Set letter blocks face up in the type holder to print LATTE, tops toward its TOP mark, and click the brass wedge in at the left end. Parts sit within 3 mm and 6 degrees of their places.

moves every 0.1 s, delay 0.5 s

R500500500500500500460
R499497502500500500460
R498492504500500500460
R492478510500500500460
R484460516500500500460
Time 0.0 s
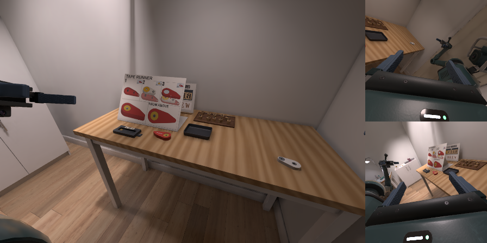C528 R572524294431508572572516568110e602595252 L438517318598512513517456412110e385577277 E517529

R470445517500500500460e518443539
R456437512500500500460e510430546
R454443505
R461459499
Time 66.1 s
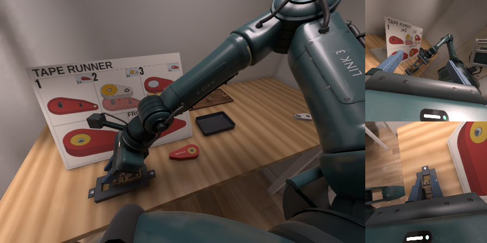C541 R451579297436574479469500595023e550502327 L399513267572512568566456438110e380573203 E481542

hold
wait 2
R500502500
R500505500
R500509500
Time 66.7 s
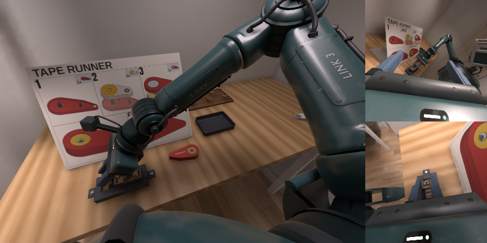C541 R449580296436573478468500595023e547503328 L399513267572512568565456438110e380573203 E481542

R500512500
R500512500
R500510500
R501508501e500508503
R501506501e503511505
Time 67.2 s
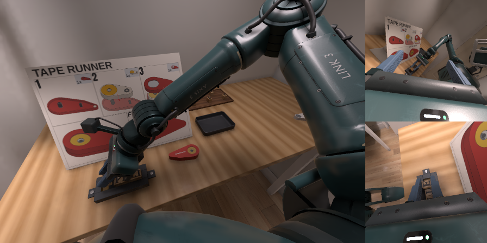C541 R449581296436573478467500595023e546503328 L399513267572512568565456438110e380573203 E481542

R501503501e502507503
hold
hold
R500500500500500500510
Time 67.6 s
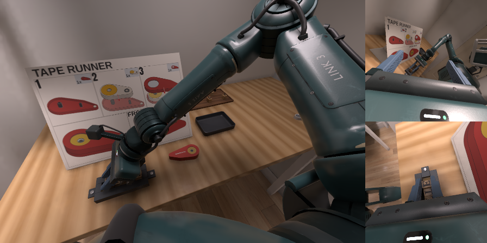C541 R449586296436573478467500595023e543504328 L399513267572512568565456438110e380573203 E481542

R500500500500500500507
hold
hold
hold
hold
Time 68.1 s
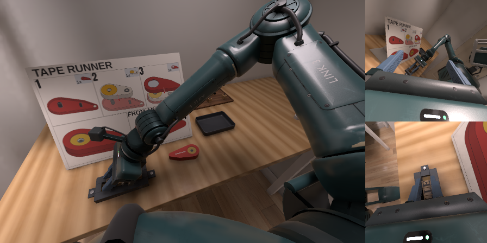C541 R449587296436573478467500595023e544507329 L399513267572512568565456438110e380573203 E481542

R500495500
R501487500
R503471501501500500500
R508459503
R521458508
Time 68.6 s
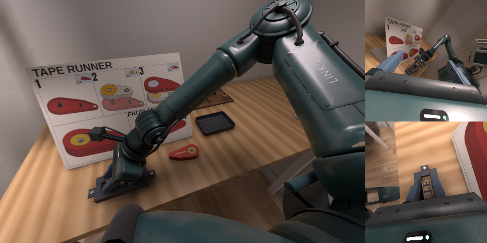C541 R449587296436573478467500595030e544507329 L399513267572512568565456438110e380573203 E481542

R535467513500501499500
R547481518
R555493520500502499500e567515490
R560499522500502499500e569521483
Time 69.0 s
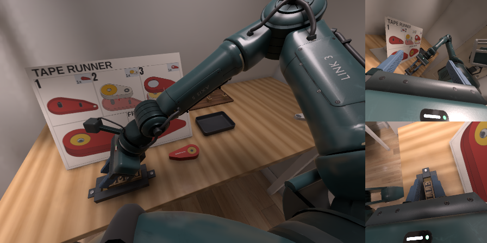C541 R450578297436573479468499595030e548505328 L399513267572512568565456438110e380573203 E481542

R560500522500502499500e568524476
R560501523500502498500e564528470
R560501523e557527464
R559501522501501498500
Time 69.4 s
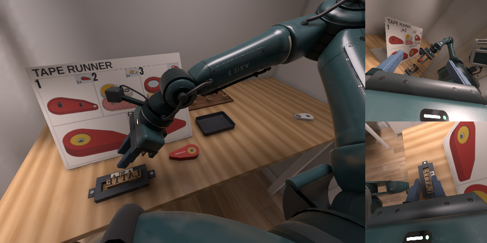C541 R467567303436574480469499595030e569505327 L399513267572512568565456438110e380573203 E481542

R553501520501502498500
R541501516
R527501511
R514501507
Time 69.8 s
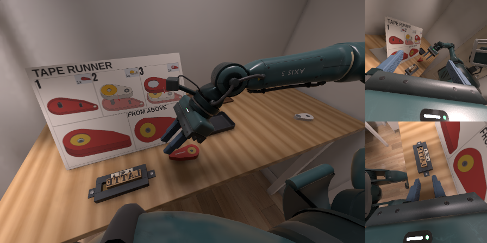C541 R493566313437575482472500596030e599515317 L399513267572512568565456438110e380573203 E481542

hold
hold
hold
B499501499
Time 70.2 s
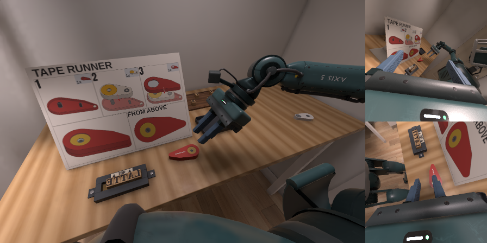C541 R513566320437576484474499597030e616526302 L399513267572512568565456438110e380573203 E481542

B498503496
R500500500 B496507491
B494511485
B492515480
B491518476
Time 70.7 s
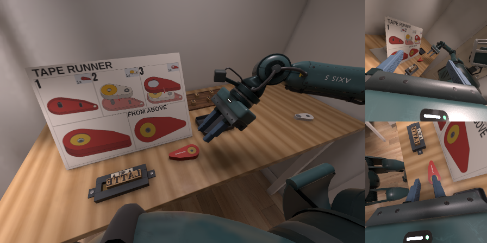C541 R515566321438576484474499597030e618528300 L399513267572512568565456438110e380573203 E481542

B489522472
B487525467
B486528463
B485531460
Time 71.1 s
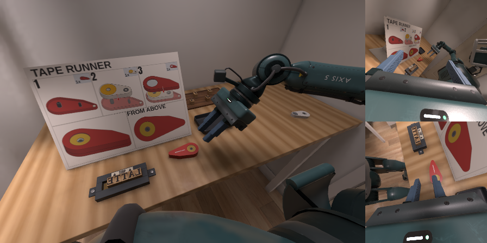C541 R515567321438577484474499597030e618528300 L399513267572512568566456438110e380573203 E481542

B483533457
B482535454
B482537452
B482539450
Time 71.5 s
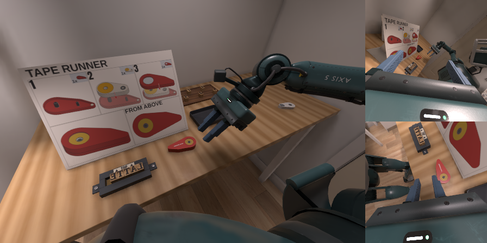C541 R515567321438577484474499597030e618528300 L399513267572512568565456438110e380573203 E481542

B481539449
B480540448
B480540448
B481540449
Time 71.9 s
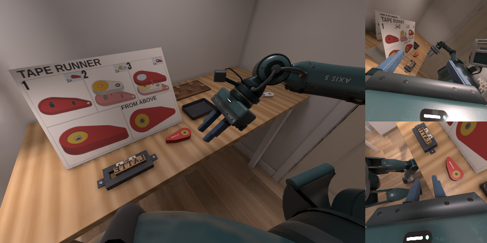C541 R515567321438576484474499597030e618528300 L399513267572512568565456438110e380573203 E481542

B481539449
B481538451
B482537452
B483535454
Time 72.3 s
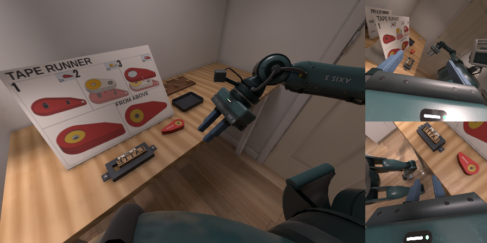C541 R515567321438576484474499597030e618528300 L399513267572512568565456438110e380573203 E481542

B484533456
B484531460
B486528464
B487525467
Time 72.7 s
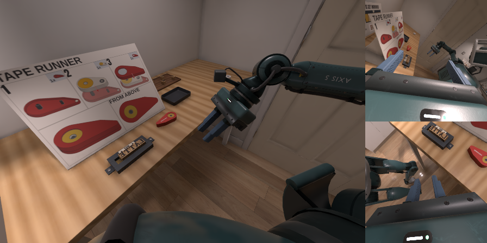C541 R515567321438576484474499597030e618528300 L399513267572512568565456438110e380573203 E481542

B489521471
B490518476
B492515481
B494511485
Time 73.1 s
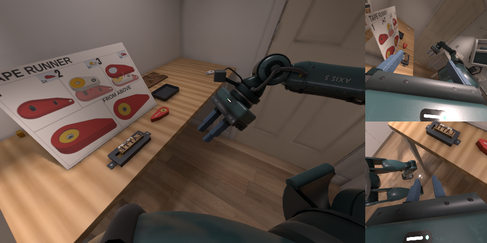C541 R515567321438576484474499597030e618528300 L399513267572512568565456438110e380573203 E481542

B496507490
B498504495
hold
hold
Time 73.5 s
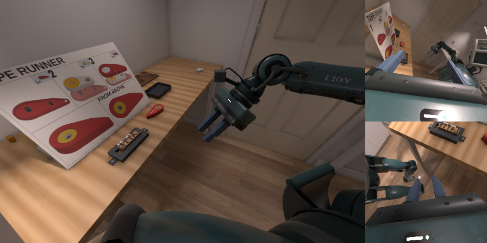C541 R515567321438577484474499597030e618528300 L399513267572512568565456438110e380573203 E481542

hold
hold
hold
L498503502500500501500
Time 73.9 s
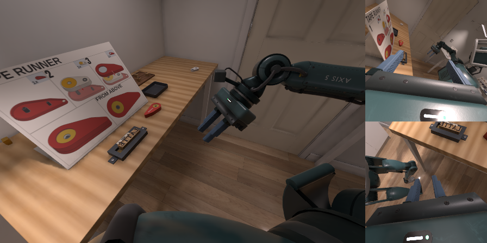C541 R515567321438577484474499597030e618528300 L399513267572512568565456438110e380573203 E481542

L495507507499500503500
L488516516498499506500
L480525525498498510500
L473534533497498513500
L470538538496498515500
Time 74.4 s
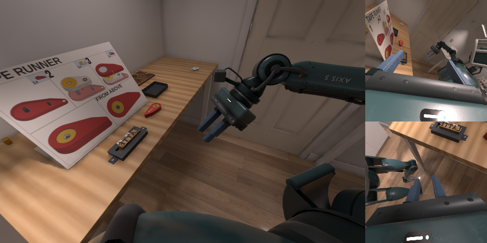C541 R515567321438577484474499597030e618528300 L399513267572512568565456438110e380573203 E481542

L469540540495498516500
L469540540495498516500
L470539540495498515500
L471537538495498514500
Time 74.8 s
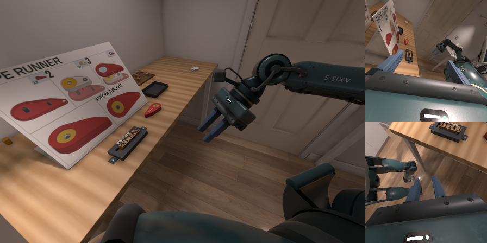C541 R515567321438577484474499597030e618528300 L394519273570519569570461440110e379572203 E481542

L471536536495499514500
L470535535495499513500e493490529
L470536537495500513500
L471540540494500514500
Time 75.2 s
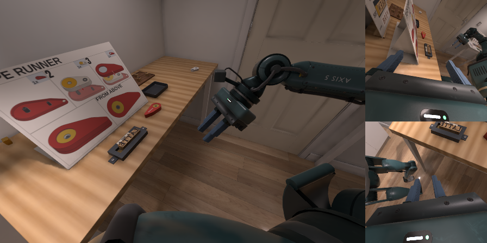C541 R515567321438577484474499597030e618528300 L381536290562539568578474443110e375564203 E481542

L471544540493501514500
L471549539493501513500
L476545534493501511500
L483535524495500508500
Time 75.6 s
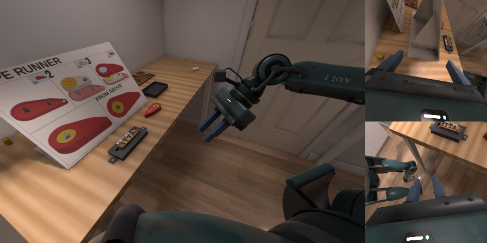C541 R515567321438577484474499597030e618528300 L368552305552556565583485446110e371555211 E481542

L490521514498500505500
L495510507
hold
hold
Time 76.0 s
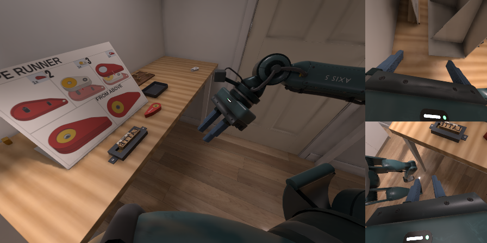C541 R515566321438577484474499597030e618528300 L355571321541571557583496445110e372557232 E481542

hold
hold
hold
hold
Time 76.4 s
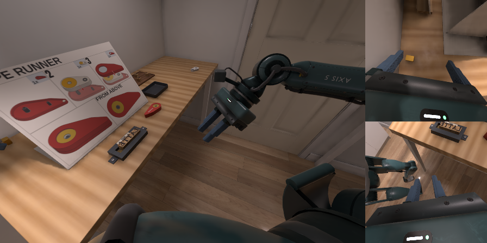C541 R515567321438577484474499597030e618528300 L350582328536576553583500444110e375557241 E481542

L499500500
L498500500499500500500
L498502501
L498505501
L498512501500500500500
L499518500
L499518500
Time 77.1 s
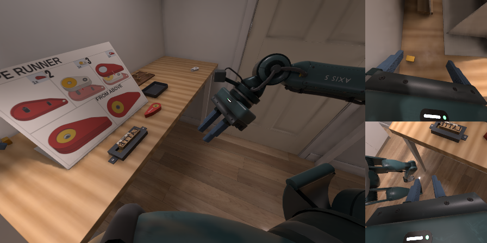C541 R515567321438577484474499597030e618528300 L350582328536576554583500444110e374557241 E481542

L499515500
L499510500
hold
L499503500499500498460
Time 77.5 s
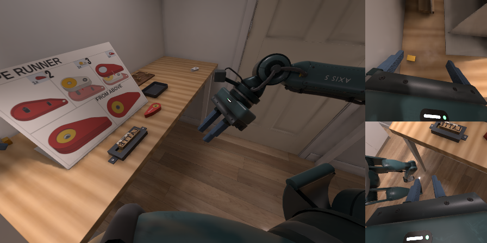C541 R515567321438576484474499597030e618528300 L349583329535577554583501445109e374558241 E481542

L499503499499500498460
L500503499499501498460
L501500500500501499460
L501499500500501499460
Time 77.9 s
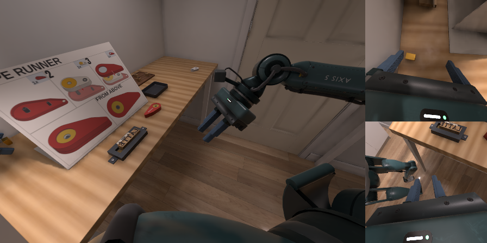C541 R515567321438576484474499597030e618528300 L349588329534577554583502445109e375559241 E481542

L501500500500500499460
L500500500500500500460
L500500500500500500460
L500500500500500500460
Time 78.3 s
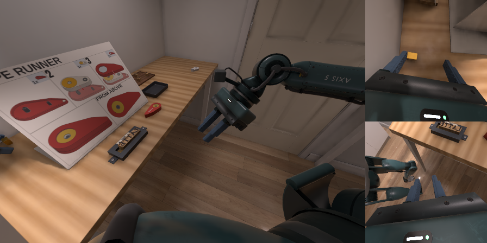C541 R515567321438577484474499597030e618528300 L349589328535577553584500445088e375559241 E481542

hold
hold
hold
hold
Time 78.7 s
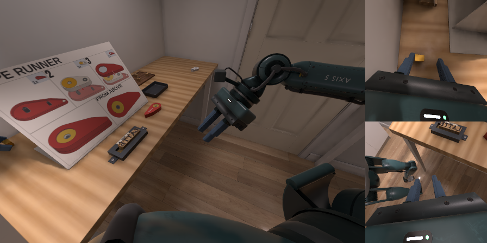C541 R515567321438577484474499597030e618528300 L349589329536577553583500445052e375559241 E481542

hold
hold
hold
L500500500500500500510
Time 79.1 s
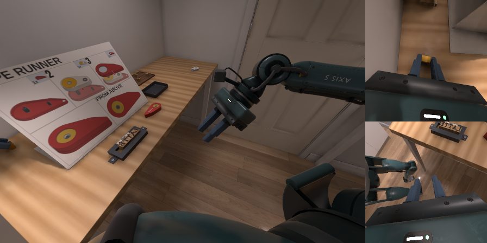C541 R515567321438577484474499597030e618528300 L349589329536577553583500445023e375559241 E481542

L500500500500500500508
hold
L501500501
L502500502
L502500503
hold
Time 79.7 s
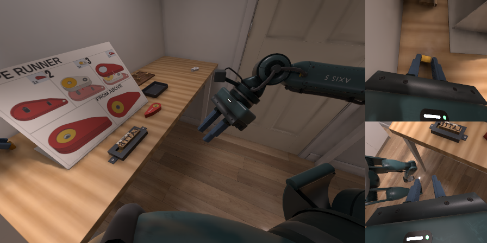C541 R515567321438577484474499597030e618528300 L349589329536577553583500445032e375559241 E481542

hold
L500500500500500500482
hold
hold
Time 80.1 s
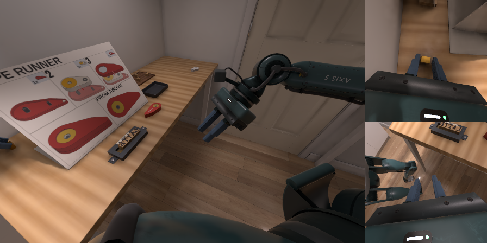C541 R515567321438577484474499597030e618528300 L349589329536577553583500445031e375559241 E481542

hold
hold
hold
L500494500
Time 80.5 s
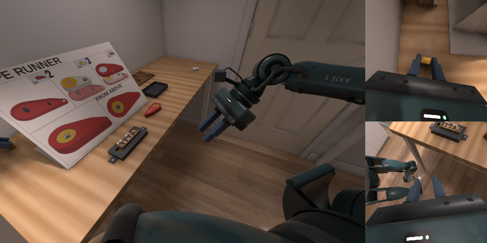C541 R515567321438577484474499597030e618528300 L350589329536577553583500445023e375559242 E481542

L500487500
L500476499
L502469498
L508472492
L517482484501501500500
L528488473501502500500
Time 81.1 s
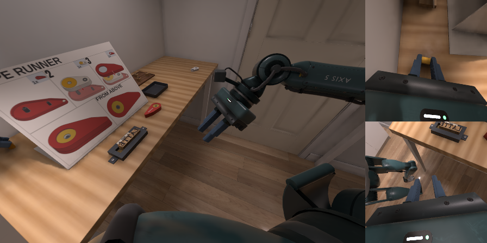C541 R515567321438577484474499597030e618528300 L350588329536577553583500445023e375559242 E481542

L539488465501503499500e494507451
L546488461500504499500
L549488461499505500500
L552488464499506500500
